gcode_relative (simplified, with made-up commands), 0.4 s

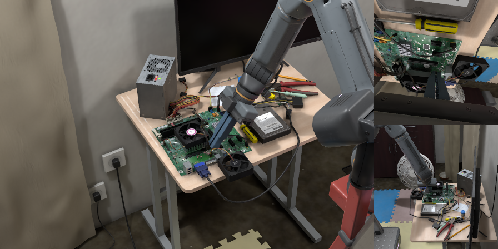R 596 150 37, 4 55 -84, -100 6 -1, 4. Camera -564 814 1312, 67 -33 -67, -48 -88 -4

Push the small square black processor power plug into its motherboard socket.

G91 G1 X0.0 Y-0.3 Z-6.6 A0.0 B0.0 C0.0 S0.1
